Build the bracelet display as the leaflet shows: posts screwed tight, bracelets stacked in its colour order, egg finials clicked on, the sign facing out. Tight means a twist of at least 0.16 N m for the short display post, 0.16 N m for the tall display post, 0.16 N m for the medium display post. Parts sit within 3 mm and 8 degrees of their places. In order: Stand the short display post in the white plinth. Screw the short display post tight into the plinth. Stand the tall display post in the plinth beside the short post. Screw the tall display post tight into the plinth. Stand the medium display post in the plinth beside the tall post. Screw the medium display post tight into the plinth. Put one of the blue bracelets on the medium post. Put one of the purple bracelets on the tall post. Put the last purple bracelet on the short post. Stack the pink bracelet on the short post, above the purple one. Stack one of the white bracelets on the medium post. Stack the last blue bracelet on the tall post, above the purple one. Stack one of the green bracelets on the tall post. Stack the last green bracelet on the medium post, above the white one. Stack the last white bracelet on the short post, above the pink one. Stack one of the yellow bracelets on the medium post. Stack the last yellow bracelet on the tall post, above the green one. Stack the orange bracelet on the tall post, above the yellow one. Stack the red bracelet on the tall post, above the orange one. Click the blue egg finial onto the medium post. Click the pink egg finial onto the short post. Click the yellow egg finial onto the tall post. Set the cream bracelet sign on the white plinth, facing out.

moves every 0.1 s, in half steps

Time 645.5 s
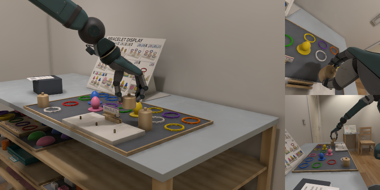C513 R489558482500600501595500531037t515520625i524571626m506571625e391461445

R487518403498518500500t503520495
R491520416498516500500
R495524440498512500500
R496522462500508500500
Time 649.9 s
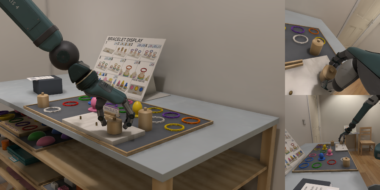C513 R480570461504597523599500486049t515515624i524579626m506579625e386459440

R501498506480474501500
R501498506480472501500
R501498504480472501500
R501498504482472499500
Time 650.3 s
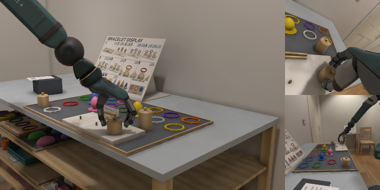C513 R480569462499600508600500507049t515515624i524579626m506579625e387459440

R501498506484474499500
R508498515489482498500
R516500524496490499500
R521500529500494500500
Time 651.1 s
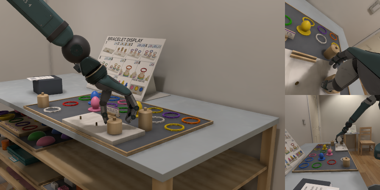C513 R480569470500600500597500525048t515516625i524579626m506579625e388460442

R443498485500502500500t500500499
R480500477500504500500t500498500
R516502471500508502500m500497500
R525502453500512502500m498493500
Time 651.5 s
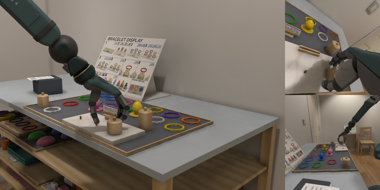C513 R475569466500600500597500523051t515516624i524579626m508584626e383458441

R515500441500514500500m498492500
R493500442500514500500i500499500m498490499
R482502450500512502500m499491499
R501502465i499489499
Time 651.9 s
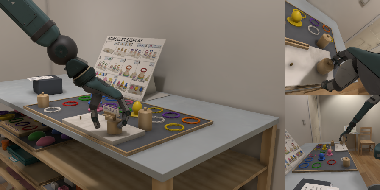C513 R476569456500600500599500513052t515515625i524589626m506576625e382458439

R532502485i499486499m501502500
R556502509i500489499m501504500
R559500525500496500500i500498500
R525500528500494498500i500502501
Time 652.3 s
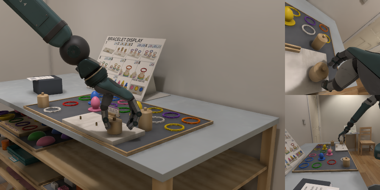C513 R485569457499600500599501514046t514515625i524574625m506578625e390460440

R488500528500494498500i500504501
R479498536500492500500t505503500
R489500542500490500500t508504500
R505500544500492500500t509507500
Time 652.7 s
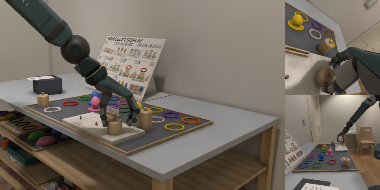C513 R483569464500600499598501520055t511508624i524578626m506578625e389460441

R512500539502494500500t507510500
R493500530502494500500t504512500
R462498516500494498500t501511499
R441498499t498503500
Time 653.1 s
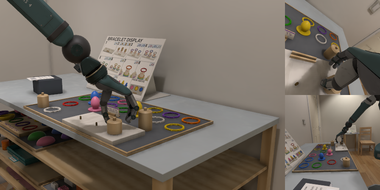C513 R480569470500600500597500525044t519519624i524578626m506578625e388460442

R443500485500502500500t496497500
R478500477500506502500
R516500471500508502500
R525502455500512502500m498494499
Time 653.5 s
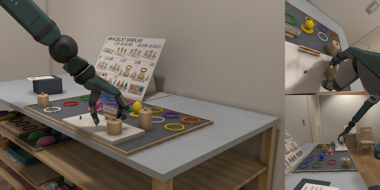C513 R475569466500600500597500523050t516516624i524578626m508584626e383458441

R515502441500514500500m497493499
R493502440500514500500m498491499
R482502448500510500500i499495499m499492499
R501502465498506502500i499489499
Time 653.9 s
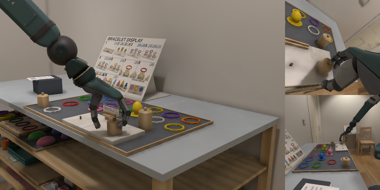C513 R476569456501600500599499514051t515516624i524588626m506576625e382458439

R530500487498504502500i499486499m500501500
R554500510500500500500i499490499m501503500
R559500525500496500500i500498500
R527500528500494500500i500502500
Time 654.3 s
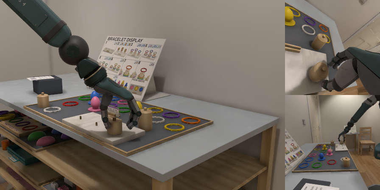C513 R485569457500600500599500513046t514515624i523574625m506577625e390460440

R490500528500492500500i501504501
R479498536500492498500
R489500542500490498500t508504500
R505500542500492500500t509507500
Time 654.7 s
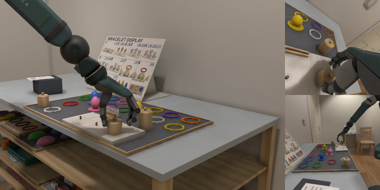C513 R482569464500600499598500520055t511508624i524578625m507578625e389460441

R514500538500494500500t508510500
R493500530502494500500t504512500
R460498518500494500500t500511500
R439498500t498503500
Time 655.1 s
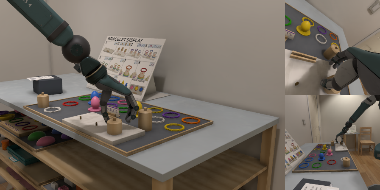C513 R480569470500600500597500525045t519519624i524578626m507578625e388460442

R443500485500502500500t496498500
R480500475502506500500t497496500
R515502469500508500500
R525502455500512502500t499498500m498494500
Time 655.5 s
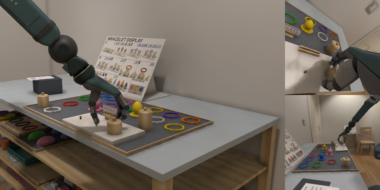C513 R475569466501600500597499523050t516516624i524578626m509584626e383458441

R515500441500514502500m497492500
R495500442500512500500m497491499
R482502450500510500500i498495500m498491499
R501502465500508502500i498490500m500496499
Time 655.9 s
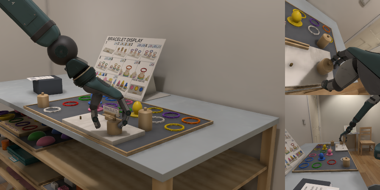C513 R476569456501600500599499514052t515516624i525589626m505576625e382458439

R530502485i498486499m501501500
R556502509498498500500i499489499m501503500
R559500525500494500500i500498499m501503500
R525500528500494500500i501502500
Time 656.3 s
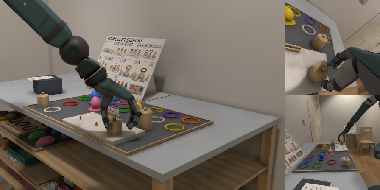C513 R485569457499600500599501514046t514514624i523574625m506577625e390460440

R490500524500494498500i501504501
R484498517t505504500
Rt507505500
R498500502t508506500
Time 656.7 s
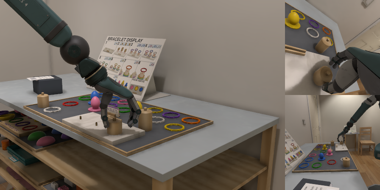C513 R483569460500600500599500517052t511511624i524578626m507578625e389460440

R500500502500500500500t508507500
Rt508508500
Rt507509500
Rt507510500
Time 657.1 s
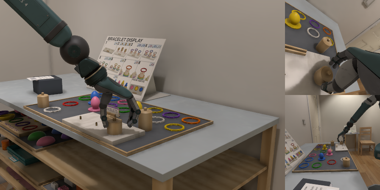C513 R483569460500600500598500518053t514511624i524578626m507578625e389460440

Rt507511500
R500498512500498500500t507512499
R498498529500494500500t507513499
R506500540502494500500t506514499
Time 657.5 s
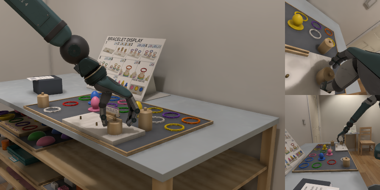C513 R482569463500600499598501520052t517511625i524578626m507578625e389460441

R516500540502494500500t503514499
R501500530500494500500t500513499
R469498521500492498500t497510499
R444498505t496500500
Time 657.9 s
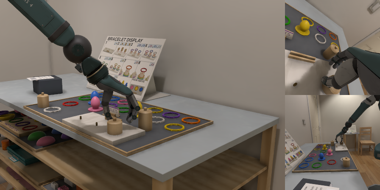C513 R481569469500600500597500525039t520525624i524578626m507578625e388460442

R438500490500500500500t495493501
R468500479500504502500t496491501
R508500472500508502500
R526502459500512502500t499496500
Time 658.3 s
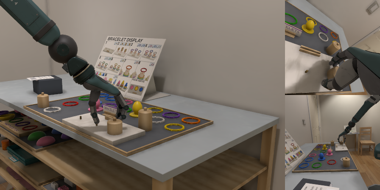C513 R475569467500600500597500523049t516517625i524578626m509583626e383458441

R519502442500514500500m497493500
R499500441500514500500m497491499
R481502446500512500500m498491499
R494502460498508502500i498491499m499494499
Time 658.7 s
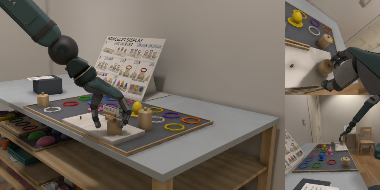C513 R476569456501600500599499514053t515515625i525589626m506577625e382458439

R523500478498504502500i498486499m501500500
R549502502i499487499m501503500
R560502521500496500500i500495500
R537500529500494500500i500501500
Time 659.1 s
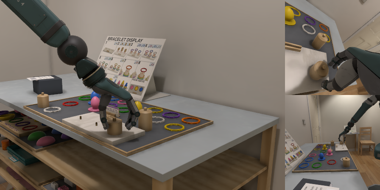C513 R484569456499600500599501513046t515515625i523574625m506578625e389460440

R498498529500494498500i501504501
R481498533500492498500
R484500541500490500500t507505500
R501500542500492500500t508507500
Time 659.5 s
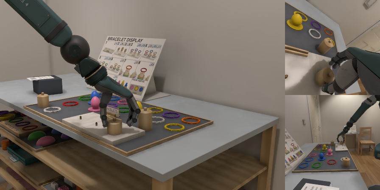C513 R483569463500600499598501520054t511509624i524578626m506578625e389460441

R514498540502492500500t507510500
R499500533502494500500t504512499
R471500523502494498500t501512499
R446498505t499505500
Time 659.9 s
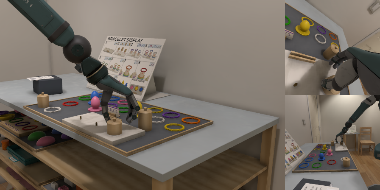C513 R481569470500600500597500525045t518519624i524578626m506578625e388460442

R437498488500500500500t497498500
R468500477500504502500t497496500
R508502472500506502500t498496500
R526502459500510502500
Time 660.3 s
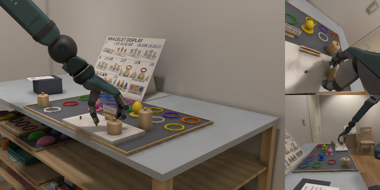C513 R475569466501600500597499523049t516517624i524578626m508583626e383458441

R519502444500514502500m498493500
R499502441500514500500m498491499
R481502446500512500500m499491499
R493500459500508502500i497491499m499493499
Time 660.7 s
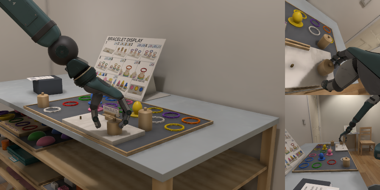C513 R476569457501600500599499514053t515515624i526590626m506577625e382458439

R523500478498504502500i497485499m500499500
R549502500i498486498m500503500
R562502521500496500500i500495499
R537500529500494500500i500502500
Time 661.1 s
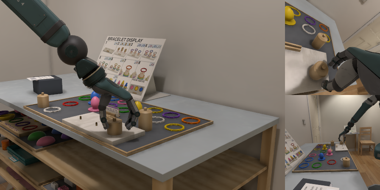C513 R485569456500600500599500513045t515515624i523574624m506577625e389460440

R496500529500494500500i501504501
R481498531502492498500
R484498541500490498500t508503501
R501500544500492500500t509506501
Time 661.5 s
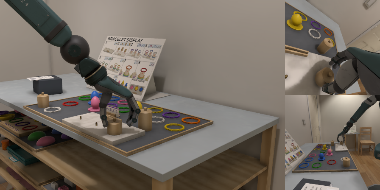C513 R483569463500600499598500520054t511509624i524578625m506578625e389460441

R514500540502494500500t508509500
R499500533502494500500t505512500
R469498521500494500500t501512499
R446498505500496500500t498504500
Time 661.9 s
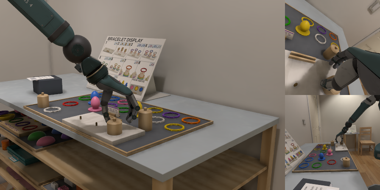C513 R481569470500600500597500525045t519518624i524578625m506578625e388460442

R439500487t497498500
R478502473496496499500t497496500
R533504462487492496500
R547506466481484495500m499496500
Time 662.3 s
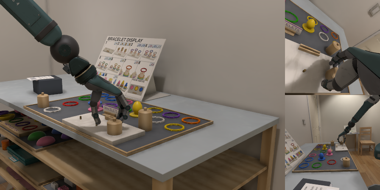C513 R477569465502600495596500528048t516516624i524578625m507581625e385459441

R523504482481476495500t499499500m499496500
R502498498481472493500m500499500
R498498500480472491500
R498502500480472489500
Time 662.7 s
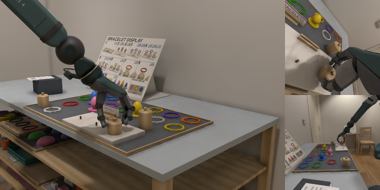C513 R480570463509598482589500546047t515515624i524578625m506578625e387459441

R496502503482472489500
R496502503487480492500
hold
hold
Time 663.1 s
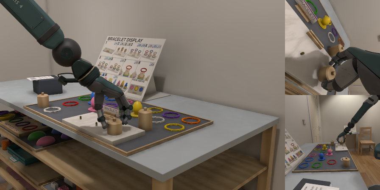C513 R480570463518595474581500559047t515515624i524578625m506578625e386459441

Rt500502500i500498500m500498500
Rt500505500i500495500m500495500
hold
Rt500499500i500496500m500495500
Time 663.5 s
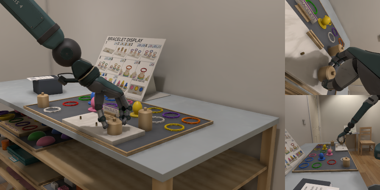C513 R480570463518595475581500558041t515517624i524573625m506573625e386459441

Rt500499500i500496500m500495500
Ri500496500m500498500
Ri500496500m500501500
R500500500t500507499i500498500m500497499
Rt501517497i499494498m500491497
Rt501520496i499493498m500490497
Rt501520496i499491498
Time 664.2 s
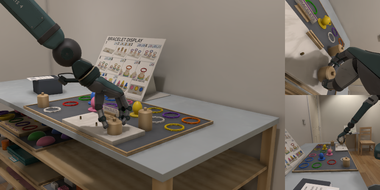C513 R480570463518595475581500558037t515518624i524570625m506570625e386459441

R502498500505508503500
R504498497513518508500
R503498495518526509500m500491497
R503498495518528509500t503521496m499490497
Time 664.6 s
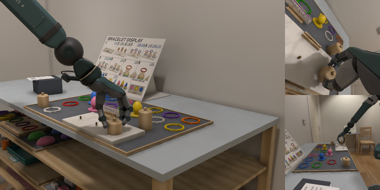C513 R480570463511597481587500549037t514518624i524569625m507571625e387459441

R503498495518528509500t504524495i498490498m499488497
R503498493517528507500t505527494i498489497m499487496
R503498493517528505500t506527493
R503498493519528505500
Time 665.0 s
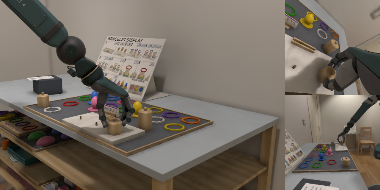C513 R480570463503600492595500530036t512519624i524569625m507571625e387459441

R503498491519528505500t508527493
R501498492519530505500
R501500492519530503500
R501500492518528501500
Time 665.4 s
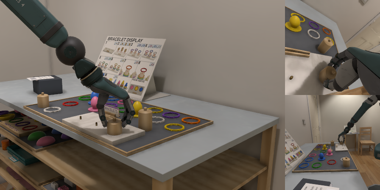C513 R480570462499600507600500509036t511519624i524569625m507571625e387459440

R499500492520528501500t510526493
R499500492520530499500
R499500492520528499500
R499500492520528499500t512526493m499486495
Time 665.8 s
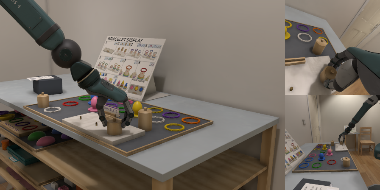C513 R480570462502598521599500489035t511520624i525569625m507571625e386459440

R499500492516520497500
hold
R501500494502504500500t514525494i497488497m499484495
hold
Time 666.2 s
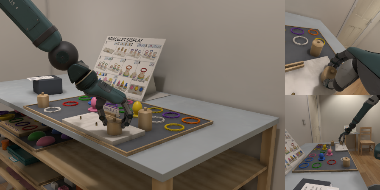C513 R480570462506596527598500481035t516520624i524569625m506572625e386459440

Rt507522494i498490497m499486495
Rt502510498i499496499m500494498
Rt498500500i500501500m500501500
Rt498498500i500503500m500503500
Rt498496500i500505500m500505500
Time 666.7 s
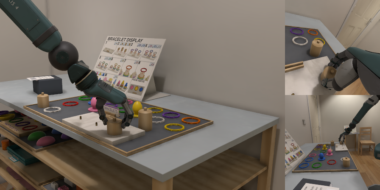C513 R480570462506596527598500481039t517518624i525571625m506573625e386459440

Rt498495500i500508500m500506500
Rt498496500i499507500m500504500
Rt499499500i499504500
Rt500499500i500503500m500502500
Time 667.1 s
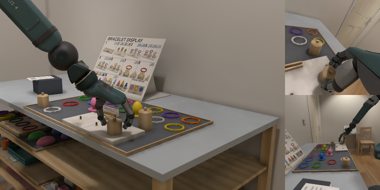C513 R480570461506596527598500480050t515514624i524578625m506578625e386459440

R500486500t500497500i500505500m500504500
R500468500m500504500
R507458507498496500500
R517462516494490501500
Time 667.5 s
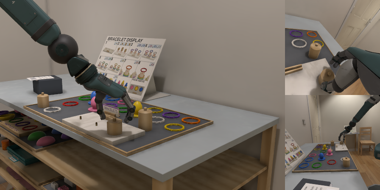C513 R481564462505596527598500481056t515511624i524583625m506582625e382458439

R530470526488482500500
R540474534486476500500
R545476541484472501500
R545480543484472499500
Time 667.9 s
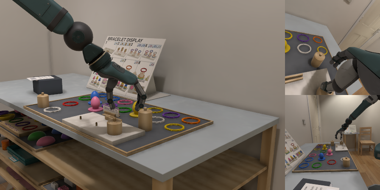C513 R489558468501598517600499498057t515511624i524583625m506583625e387459441

R545486543484472499500
R545490543486472498500
R543496542486474498500
R539500538488476498500
